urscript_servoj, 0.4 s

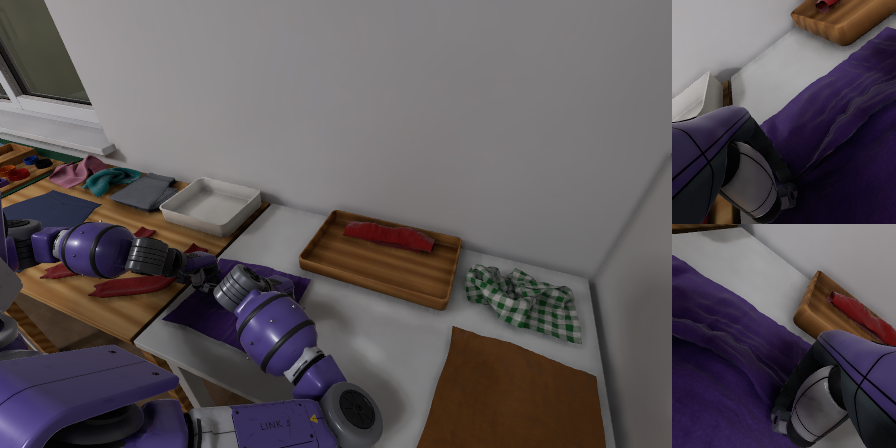R joints 75 39 -60 122 24 -90 65, 497 -101 792, 0 0 -100, 100 -1 0, 0, tips 16 39 120, 17 51 121, 6 43 71, -10 41 63. L joints 97 44 -85 122 31 -82 81, 495 99 792, 0 0 -100, -100 0 0, 0, tips 16 -39 121, 17 -54 122, 7 -44 69, -10 -40 62. Torso joints 343. Base. Camera 71 -467 1468, 72 34 -61, 41 -91 -3
servoj([1.3167, 0.6821, -1.0447, 2.1312, 0.4147, -1.5717, 1.1340]) # right
rq_move(255) # right
set_thumb([0.016, 0.039, 0.120]) # right
set_index([0.017, 0.051, 0.121]) # right
set_middle([0.006, 0.043, 0.071]) # right
set_ring([-0.010, 0.041, 0.063]) # right
servoj([1.6887, 0.7713, -1.4792, 2.1363, 0.5473, -1.4243, 1.4075]) # left
rq_move(255) # left
set_thumb([0.016, -0.039, 0.121]) # left
set_index([0.017, -0.054, 0.122]) # left
set_middle([0.007, -0.044, 0.069]) # left
set_ring([-0.010, -0.040, 0.062]) # left
set_torso([0.343])
set_base([0.000, 0.000, 0.0000])

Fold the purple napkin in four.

servoj([1.3171, 0.6817, -1.0450, 2.1289, 0.4148, -1.5703, 1.1332]) # right
rq_move(209) # right
set_thumb([0.015, 0.022, 0.124]) # right
set_index([0.015, 0.068, 0.126]) # right
set_middle([0.006, 0.043, 0.072]) # right
set_ring([-0.010, 0.041, 0.066]) # right
servoj([1.6865, 0.7709, -1.4814, 2.1331, 0.5451, -1.4220, 1.4072]) # left
set_thumb([0.016, -0.035, 0.123]) # left
set_index([0.016, -0.057, 0.124]) # left
set_middle([0.007, -0.044, 0.065]) # left
set_ring([-0.010, -0.041, 0.059]) # left
